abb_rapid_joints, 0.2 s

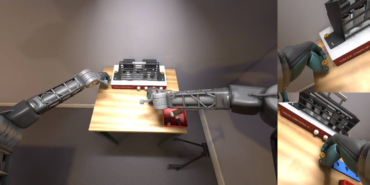R joints 98 26 -125 102 45 -51 104, 559 -61 16, 0 10 -100, 100 -1 0, 29, tips 15 25 124, 23 68 125, 7 69 125, -10 40 66. L joints 70 43 -86 81 53 -47 51, 674 226 16, 0 -10 -99, -100 1 0, 29, tips 15 -25 125, 23 -68 125, 7 -69 125, -10 -40 66. Torso joints 401. Head 1 59. Camera 228 1 649, 51 1 -86, 2 -100 0
T_ROB_R: MoveAbsJ [97.9,26.2,-125.5,102.3,44.9,-51.1,104.0], vmax, fine, tool0;
T_ROB_R: g_MoveTo 28.5;
T_ROB_R: Set_thumb [14.7,25.1,124.2];
T_ROB_R: Set_index [23.5,68.5,125.2];
T_ROB_R: Set_middle [6.6,68.7,125.5];
T_ROB_R: Set_ring [-9.8,40.3,66.0];
T_ROB_L: MoveAbsJ [70.0,43.5,-86.1,80.7,52.7,-47.1,51.4], vmax, fine, tool0;
T_ROB_L: g_MoveTo 28.6;
T_ROB_L: Set_thumb [14.9,-24.9,124.8];
T_ROB_L: Set_index [23.2,-68.3,125.3];
T_ROB_L: Set_middle [6.7,-68.6,125.2];
T_ROB_L: Set_ring [-9.9,-40.2,66.1];
Set_torso [400.7];
Set_head [0.9,59.1];

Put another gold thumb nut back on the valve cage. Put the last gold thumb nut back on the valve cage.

T_ROB_R: MoveAbsJ [97.9,26.3,-125.5,102.4,44.8,-51.1,104.1], vmax, fine, tool0;
T_ROB_R: g_MoveTo 27.0;
T_ROB_R: Set_thumb [14.7,27.1,124.2];
T_ROB_R: Set_index [23.5,66.4,125.2];
T_ROB_R: Set_middle [6.6,66.1,125.5];
T_ROB_R: Set_ring [-9.8,40.4,65.8];
T_ROB_L: MoveAbsJ [69.9,43.5,-86.1,80.7,52.7,-47.1,51.4], vmax, fine, tool0;
T_ROB_L: g_MoveTo 26.7;
T_ROB_L: Set_thumb [15.0,-27.9,124.3];
T_ROB_L: Set_index [23.3,-65.8,125.3];
T_ROB_L: Set_middle [6.7,-66.0,125.2];
T_ROB_L: Set_ring [-9.9,-40.2,65.7];
Set_head [0.8,59.0];
